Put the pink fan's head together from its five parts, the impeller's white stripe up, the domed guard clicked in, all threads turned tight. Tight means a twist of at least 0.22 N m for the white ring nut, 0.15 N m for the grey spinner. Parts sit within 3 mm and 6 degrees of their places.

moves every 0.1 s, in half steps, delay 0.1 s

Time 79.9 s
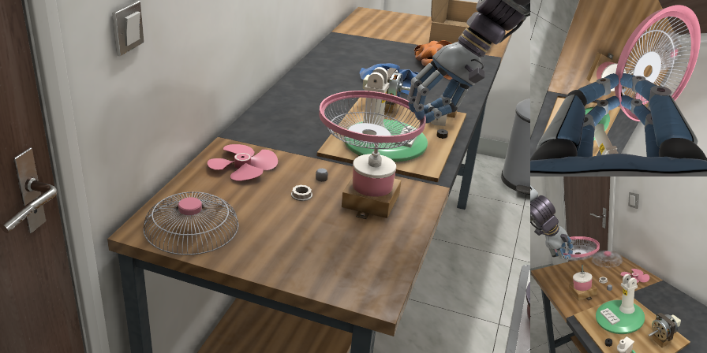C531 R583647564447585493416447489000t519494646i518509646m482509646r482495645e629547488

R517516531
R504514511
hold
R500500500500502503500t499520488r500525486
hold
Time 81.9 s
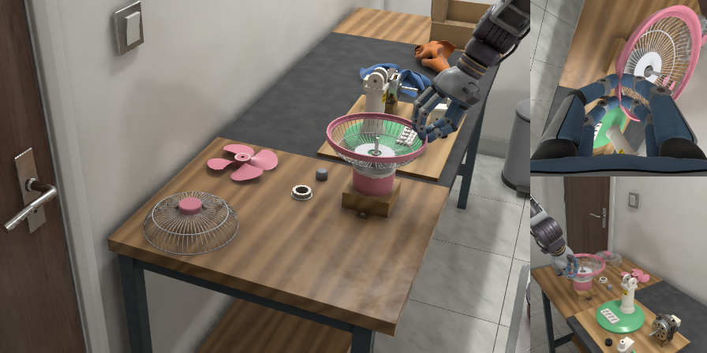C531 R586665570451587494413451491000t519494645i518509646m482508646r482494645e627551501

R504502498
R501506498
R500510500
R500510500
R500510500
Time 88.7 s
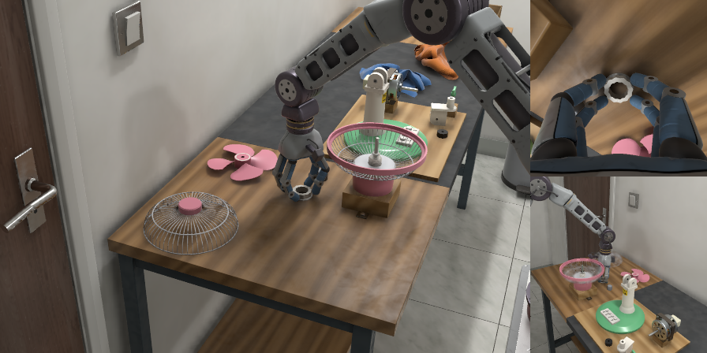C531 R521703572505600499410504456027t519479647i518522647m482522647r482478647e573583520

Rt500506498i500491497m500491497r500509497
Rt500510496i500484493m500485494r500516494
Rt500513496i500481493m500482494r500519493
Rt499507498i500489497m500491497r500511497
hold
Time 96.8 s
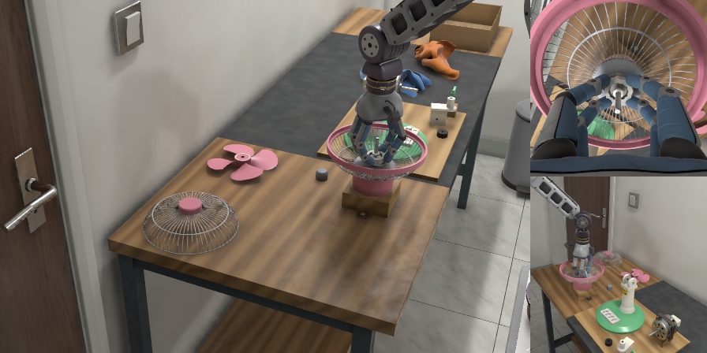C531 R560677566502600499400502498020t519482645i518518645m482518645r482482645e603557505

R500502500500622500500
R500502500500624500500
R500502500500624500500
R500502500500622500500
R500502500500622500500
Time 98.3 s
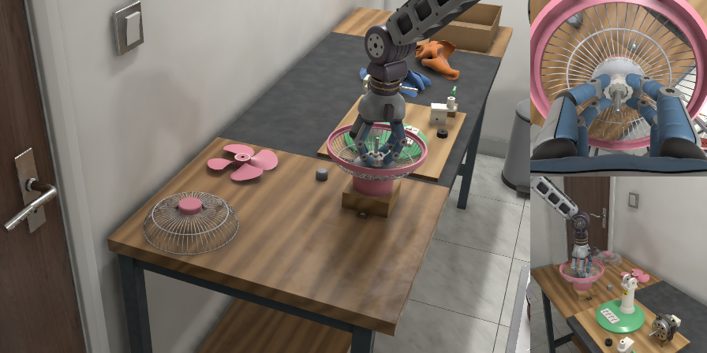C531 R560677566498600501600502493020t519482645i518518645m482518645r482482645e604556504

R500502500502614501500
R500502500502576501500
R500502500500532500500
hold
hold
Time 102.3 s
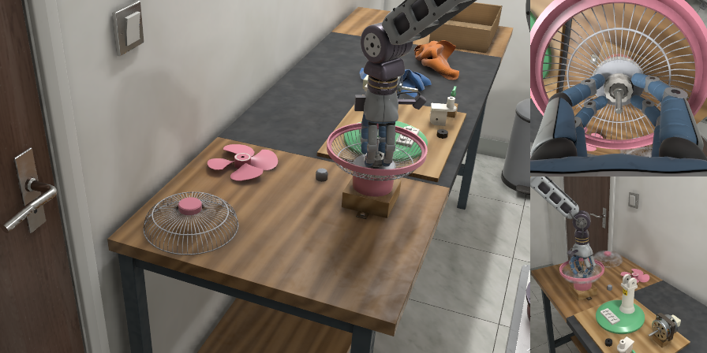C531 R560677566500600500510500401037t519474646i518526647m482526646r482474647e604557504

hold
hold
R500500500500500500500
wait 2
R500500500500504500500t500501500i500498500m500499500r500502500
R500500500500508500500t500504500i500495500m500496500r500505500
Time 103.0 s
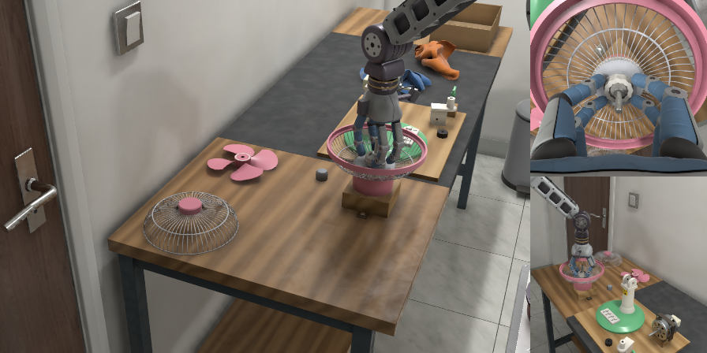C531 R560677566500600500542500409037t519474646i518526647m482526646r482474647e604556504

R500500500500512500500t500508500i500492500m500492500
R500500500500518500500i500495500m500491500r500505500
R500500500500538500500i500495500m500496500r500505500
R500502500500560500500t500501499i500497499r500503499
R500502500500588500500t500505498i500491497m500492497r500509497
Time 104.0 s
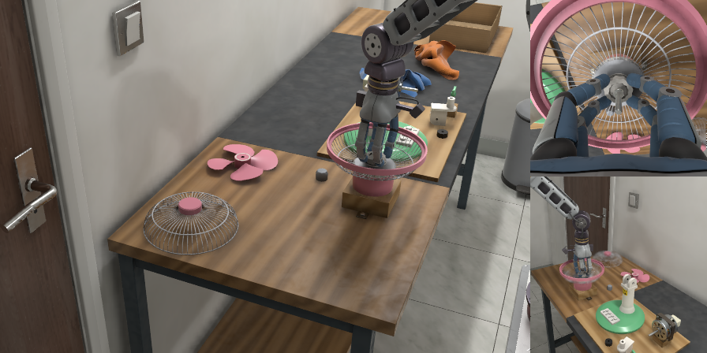C531 R560677566500600500432500427022t519481646i518519646m482519646r482480646e604557504

R500502500500622500500
R500502500500622500500r500515495
R500500500501622498500t499509497
R500500500500622500500
R500502500500622500500
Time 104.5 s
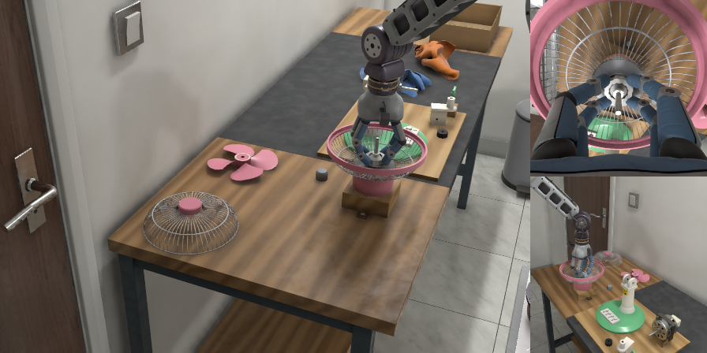C531 R560677566500600500403500525021t519481646i518518646m482518646r482481646e604557504

R500502500500622500500
R500500500501622498500
R500502500501622498500
R500502500501622498500
R500502500500622500500
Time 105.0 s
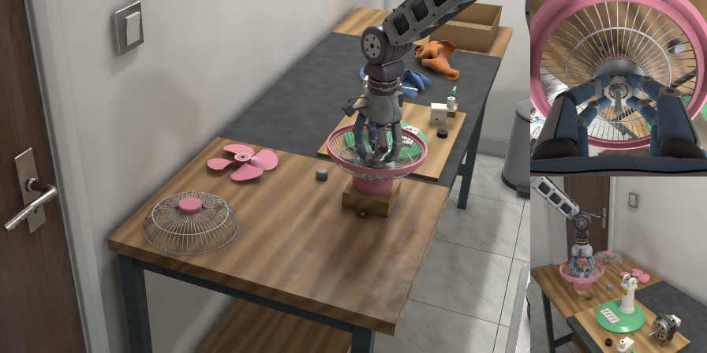C531 R560677566500600500465500594021t519481646i518518646m482518646r482481646e603557504

R500502500500622500500
R500502500501622498500
R498502499501622498500
R498502499501622498500
R500502500500622500500
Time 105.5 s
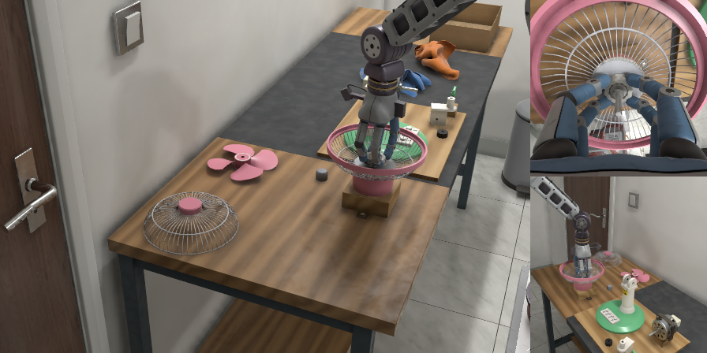C531 R560677566500600500565500576021t519481646i518518646m482518646r482481646e603557505

R500502500500622500500
R500502500501624498500
R498502499501624498500
R498502499501622498500
R500502500500614500500
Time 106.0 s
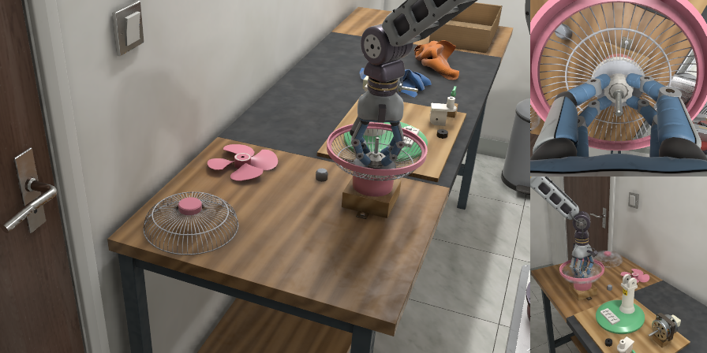C531 R560677566500600500598500479021t519481646i518518646m482518646r482481646e603557504

R500502500500574500500
R499502502500532500500
hold
hold
R500500500500500500500
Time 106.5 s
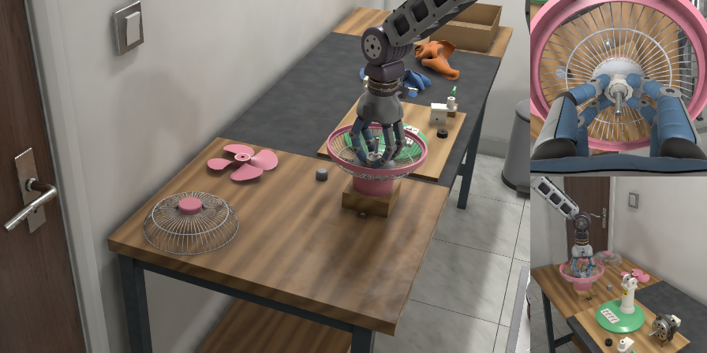C531 R560677566500600500572500431021t519481646i518518646m482518646r482481646e603557504

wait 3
R500500500500496500500t500508497i500487496m500488496r500512496
R499502502500492500500t500503499i500495499m500495499r500505499
R499502502500490500500t500499500i500499500m500501500r500500501
R500502500500490500500i500500499r500499500
R500502500500486500500t500499500i500500499
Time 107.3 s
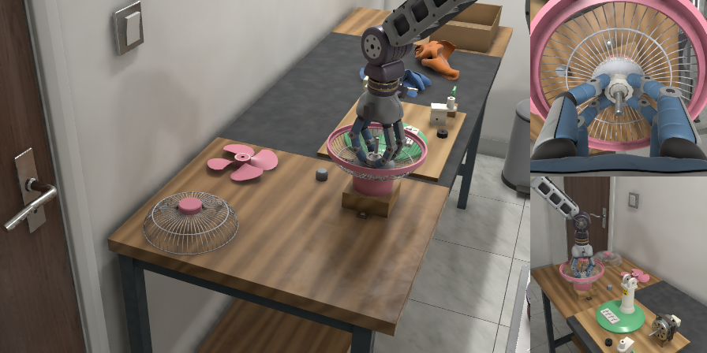C531 R560677566500600500576500435023t519481646i518520647m482520646r482480647e604557504

R500502500500478500500t500499500m500501500r500499500
R500500500500460500500t500497500i500501500m500502500r500498500
R500500500500436500500t499494500i500505500m500505500r500495500
R500500500500410500500t499494500i500506500m500506500
R500500500499392502500t500497501
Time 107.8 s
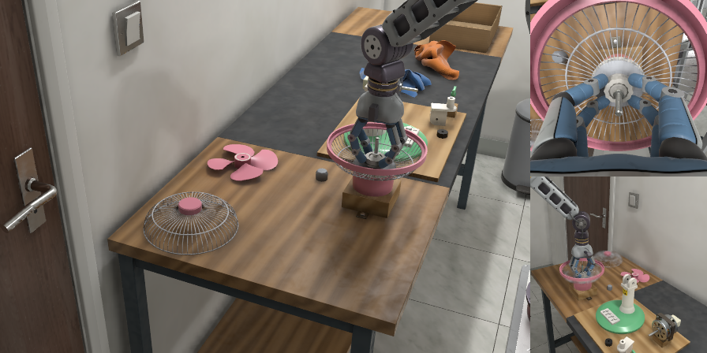C531 R560678566500600500594500466032t519476646i518523646m482523646r482476646e603557504

R500500500497382500500i500502501
R499500502500380500500r500499500
R500500500500378500500
R500500500500378500500m500500501
R500500500500380500500
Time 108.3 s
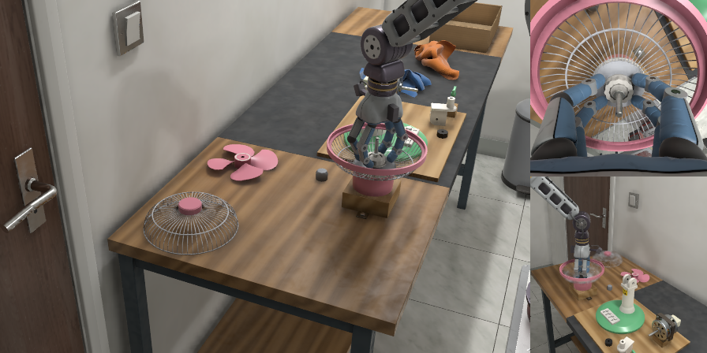C531 R560678566500600500584500555037t519474647i518527647m482527646r482474646e603557504

R500500500499380502500
R500500500499380502500
R500500500500378500500
R500500500500378500500
R500500500500380500500
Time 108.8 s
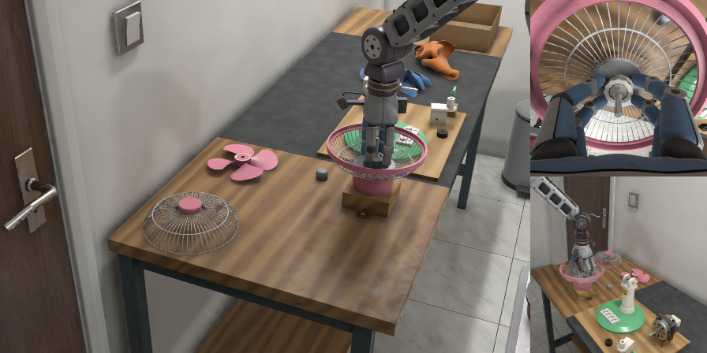C531 R560678566500600500483500598037t519474647i518527647m482527647r482474646e603557504

R500500500498380499500
R500500500500380500500
R500500500499378502500
R500500500499378502500
R500500500500380500500
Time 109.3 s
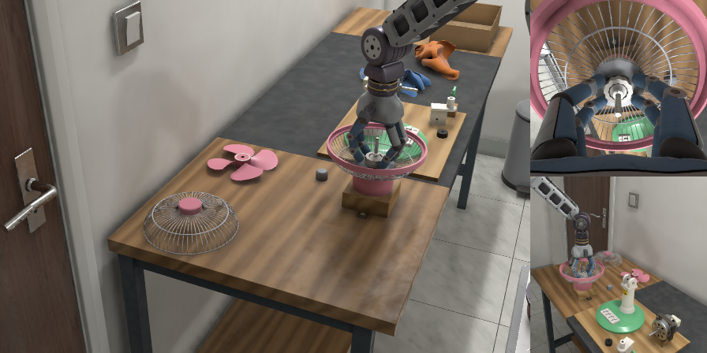C531 R560678566500600500406500533036t519474647i518527647m482527647r482474646e604557504

R500500500500380500500
R500500500500380500500
R500500500500378500500
R500500500500378500500
R500500500500380500500
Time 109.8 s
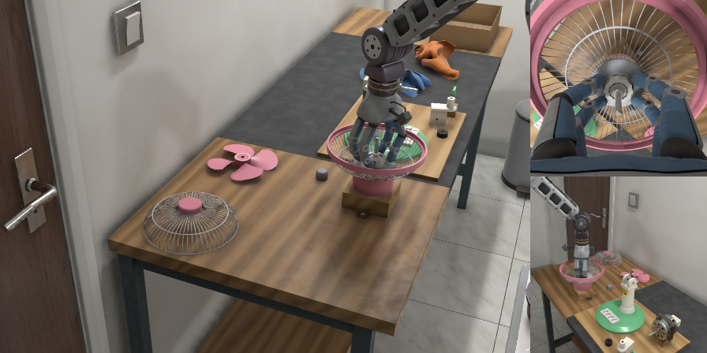C531 R560678566500600500418500442036t519474647i518527647m482527647r482474646e604557504

R500500500500380500500
R500500500500380500500
R500500500500378500500
R500500500500386500500
R500500500500426500500
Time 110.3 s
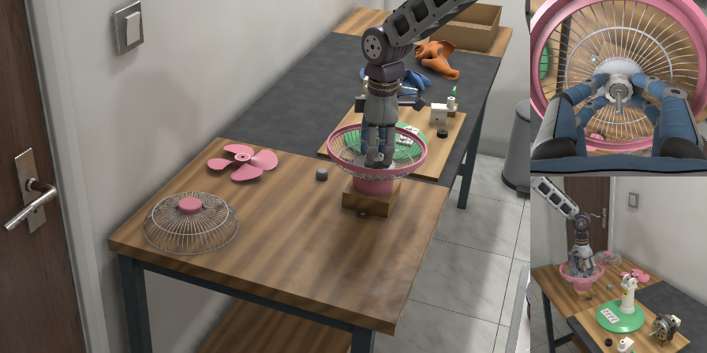C531 R560678566500600500521500402036t519474647i518527647m482527647r482474646e603557504

R500500500500470500500
hold
hold
R500500500500504500500t500502500i500498500m500497500r500502500
R500500500500508500500t500506500i500494500m500494500r500505500
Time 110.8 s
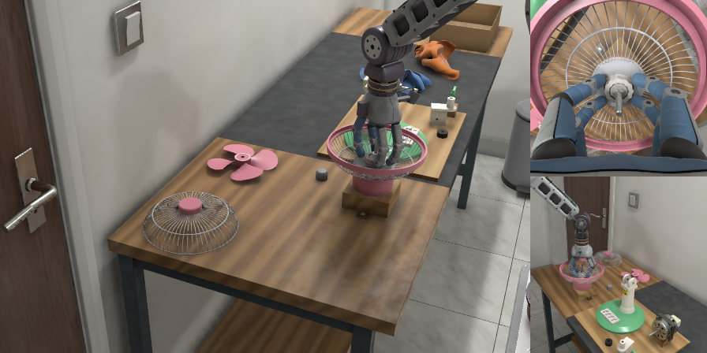C531 R560678566500600500542500409036t519474647i518527647m482527647r482474646e603557504

R500500500500512500500r500508500
R500500500500518500500t500506500i500494500m500494500r500505500
R500500500500538500500t500505500i500494500m500494500r500505500
R500500500500562500500t500502499i500497499m500497499r500502499
R500500500500588500500t500506497i500491496m500491496r500509497
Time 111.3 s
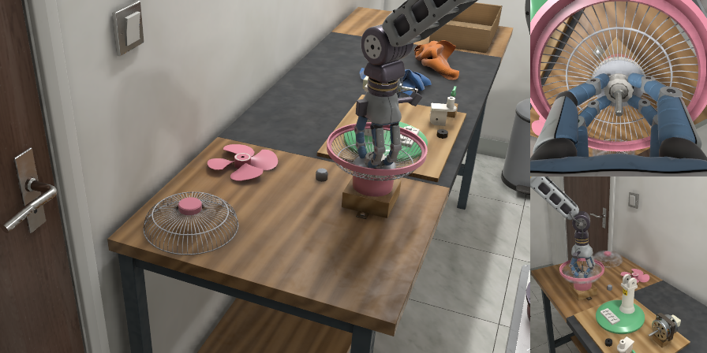C531 R560678566500600500522500402024t519480647i518521647m482520647r482480647e604557504

R500500500500608500500t500511496i500485494m500485494r500515494
R500500500500620500500t500512495i500482493m500484493r500518493
R500500500500622500500m500483494r500517494
R500500500498622499500t499511496
R500500500498622499500
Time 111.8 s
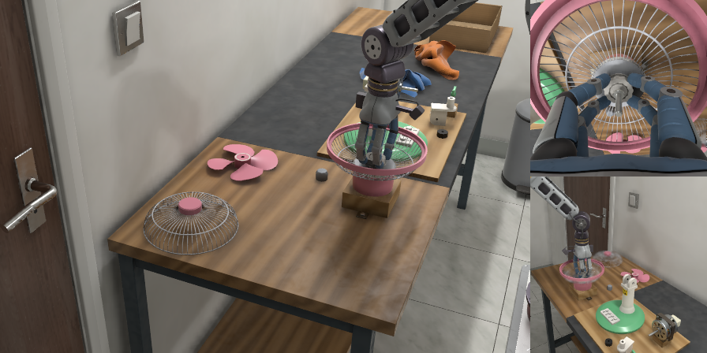C531 R560678566499600500432500427023t519482646i518521647m482520647r482480647e603557505

R500500500501622498500
R500500500501622498500
R500500500500622500500
R500500500500622500500
R500500500500622500500
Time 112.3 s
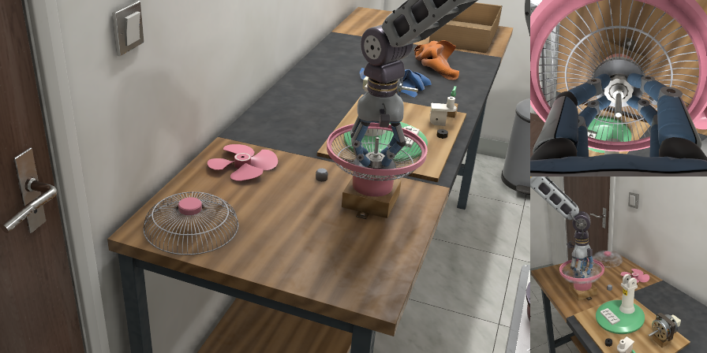C531 R560678566500600500401500514023t519482646i518521647m482520647r482480647e603557505

R500500500500622500500
R500500500500622500500
R500500500500622500500
R500500500500622500500
R500500500500624500500
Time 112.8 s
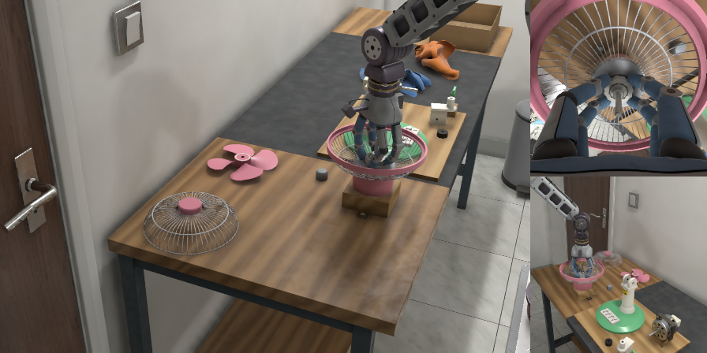C531 R560678566500600500475500597023t519482646i518521647m482520647r482480647e603557505

R500500500500624500500
R500500500500622500500
R500500500500622500500
R500500500500622500500
R500500500500622500500
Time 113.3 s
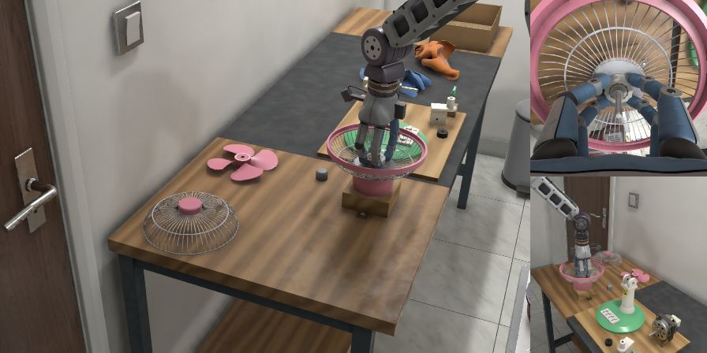C531 R560678566500600500573500568023t519482646i518521647m482520647r482480647e603557505

R500500500501622498500
R500500500501622498500
R500500500500622500500
R500500500500622500500
R500500500501614498500
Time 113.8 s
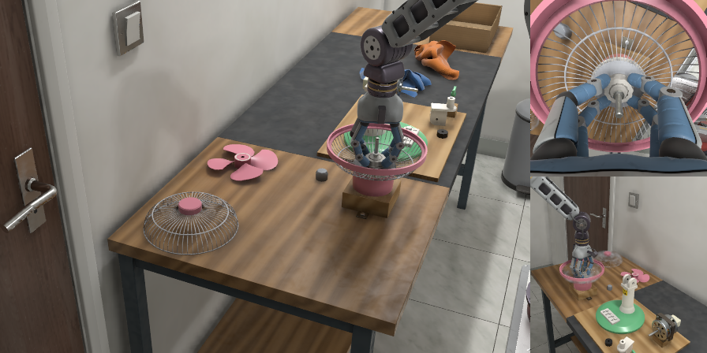C531 R560678566500600500595500469023t519482646i518521647m482520647r482480647e603557505

R500500500501574498500
R500500500501532498500
Rt500509497i500485495m500486495r500515495
R500500500500500500500t500507498i500488496m500489496r500512496
hold
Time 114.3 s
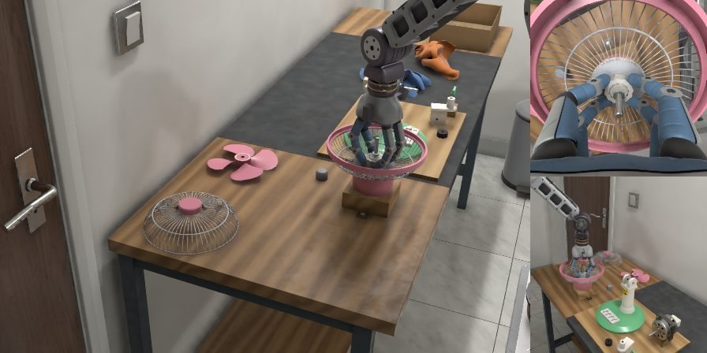C531 R560678566500600500572500431023t519482646i518521647m482520647r482480647e603557505

hold
R500500500501496498500t499507497
R500500500500492500500t499504498i500492497m500493497r500508497
R500500500500492500500t499497499i500500499m500501499r500500499
R500500500500492500500t500493500i500505500m500506500r500495500
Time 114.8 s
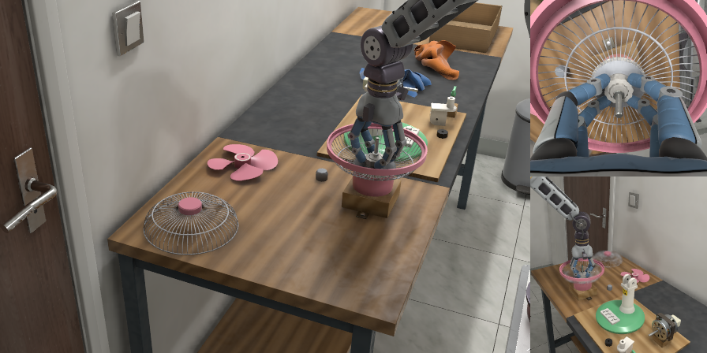C531 R560678566500600500574500433023t519481646i518521647m482520647r482480647e603557505

R500500500500486500500t500493500i500506500m500507500r500494500
R500500500500478500500t500494500i500506500m500506500r500494500
R500500500500460500500t500498500i500503500m500503500r500497500
R500500500500438500500i500501500m500501500
R500498500500416500500
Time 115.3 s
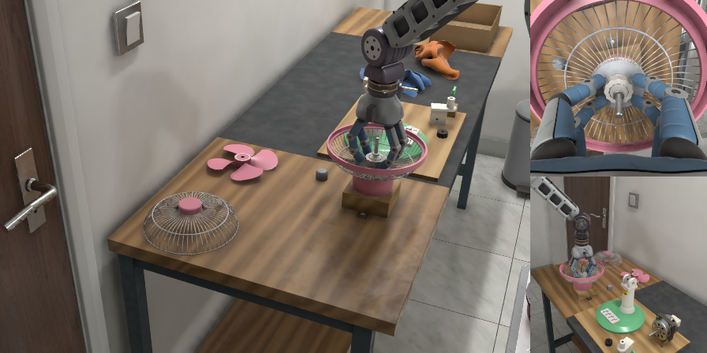C531 R560678566500600500588500452038t518473646i518527647m482527646r482473646e603557505

R500498500500400500500
R500500500500392500500
R500500500500392500500
R500500500498392499500
R500500500498392499500
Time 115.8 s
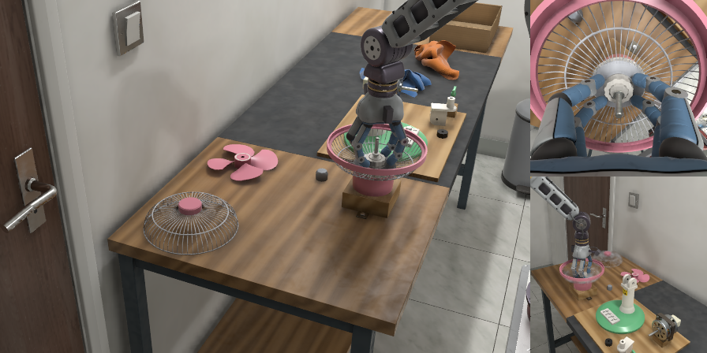C531 R560678566500600500593500538037t518473646i518527647m482527646r482473646e603557505

R500500500499390502500
R500500500499390502500
R500500500499392502500
R500500500500392500500
R502500501500392500500
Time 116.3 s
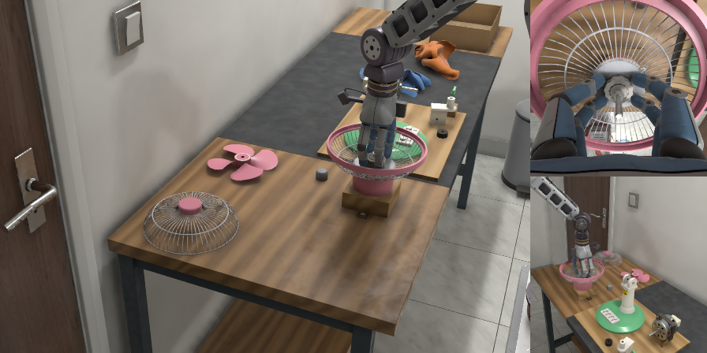C531 R560678566500600500523500597037t518473646i518527647m482527646r482473646e603557505

R500500500500390500500
R500500500497390500500
R500500500499398502500
R499502502500434500500
R500500500
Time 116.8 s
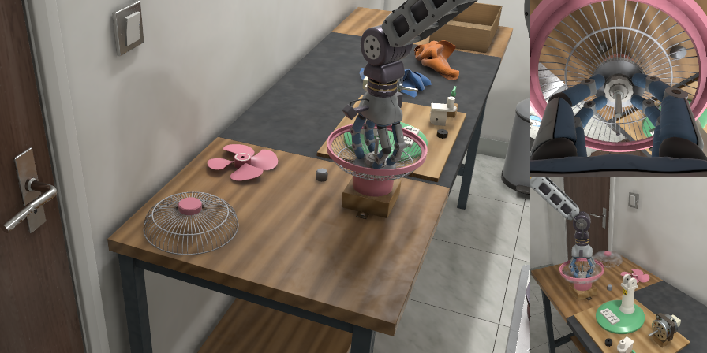C531 R560678566500600500442500581037t518473646i518527647m482527646r482473646e603557505

hold
R500498500500500500500
R500500500
hold
Ri500498500m500499500r500501500
R500500500500504500500t500504500i500495500m500495500r500504500
R500500500500508500500t500507500i500492500m500492500r500508500
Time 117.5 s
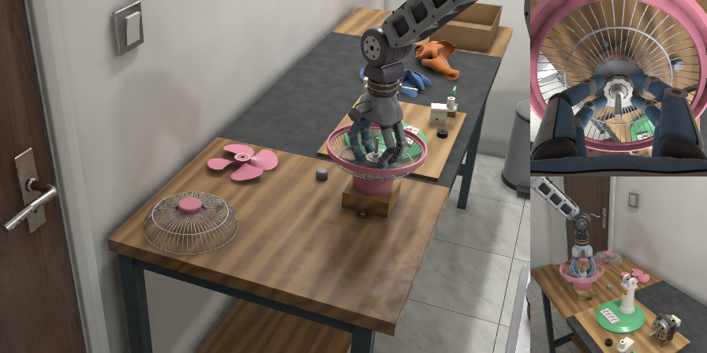C531 R560678566500600500433500574036t518474646i518526647m482526646r482474646e603557505

R500500500500512500500t500510500i500495500m500491500r500509500
R500500500500518500500t500504500i500495500m500495500r500504500
R500500500500538500500t500501500i500497499m500497499
R500500500500560500500t500506497i500489496m500489496r500510496
R500500500500578500500t500512495i500482493m500482493r500517493
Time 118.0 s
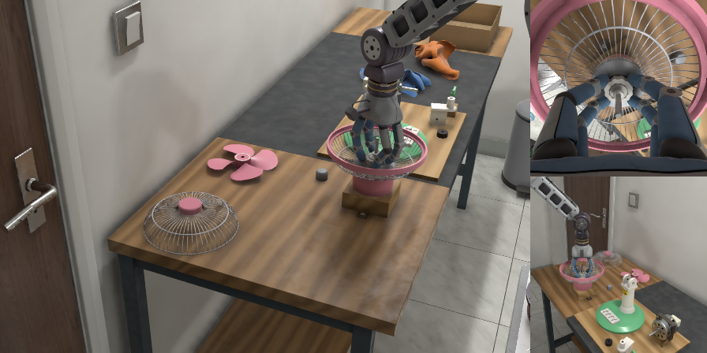C531 R560678566500600500445500584026t518479647i518521647m482521647r482479647e603557505

R500500500500590500500t500513495i500481492m500480492r500519492
R500500500500596500500
R501500498500596500500i500481493
R501500498500596500500
R500500500500596500500m500480492
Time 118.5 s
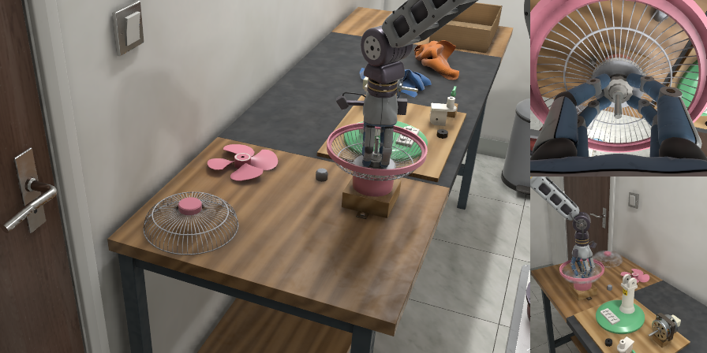C531 R560678566500600500519500598022t519481646i518519646m482520646r482481646e603557505

R498500499498596499500
R498500499498594499500
R498500499500574500500
R500500500500554500500
R500498500500542500500
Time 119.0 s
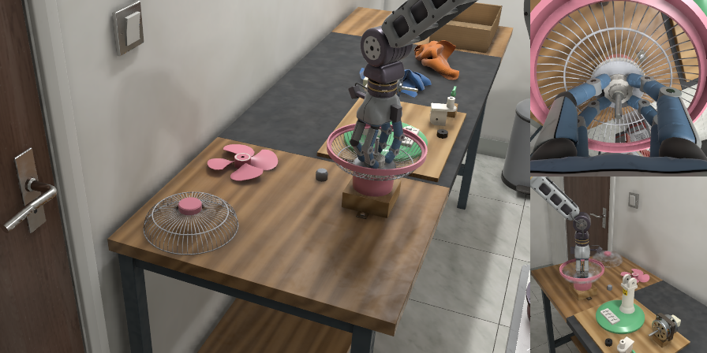C531 R560678566500600500585500552021t519482646i518519646m482520646r482481646e603557505

R498498499500540500500
R498498499500538500500
R498498499500538500500
R500498500500538500500
R500498500500538500500
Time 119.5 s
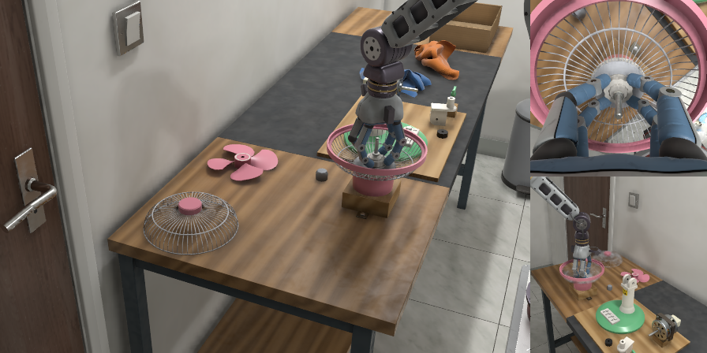C531 R560678566500600500597499524020t519482645i518518646m482519646r482481646e603557505

R500498500499530502500
R500498500499520502500
R498498499500514500500
R500500500500498500500
hold
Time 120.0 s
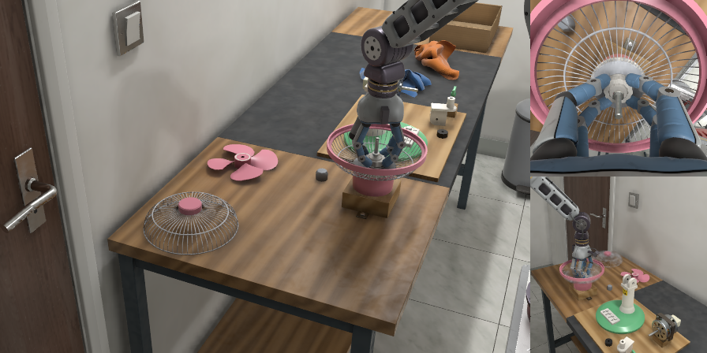C531 R560678566500600500600500501020t519482645i518517646m482518646r482482645e603557505

hold
R500500500500500500500
hold
Rt499507497i500489496m500489496r500511496
R500498500t500502499i500497499m500497499r500503499
Rt500499500i500501500m500501500r500499500
hold
R500494500t500499500i500501500m500501500
R500486500r500499500
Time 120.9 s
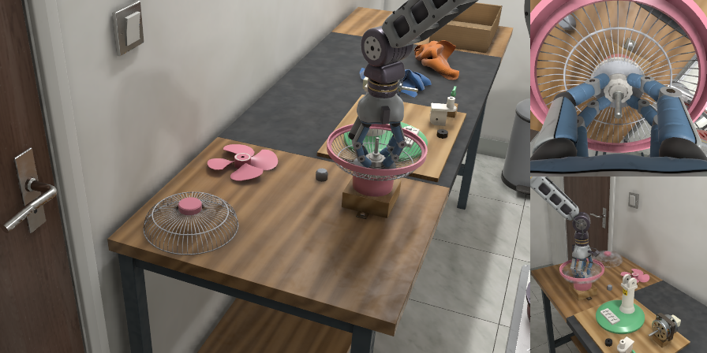C531 R560678566500600500600500505024t520480646i518520646m482520646r482479646e603557505

R500474500500498500500t500496500i500503500m500503500r500497500
R499462502500494500500t499494500i500507500m500507500r500494500
R495452503500486500500m500506500
R483438509501472498500i500504500
R465432518500460497500t500499500
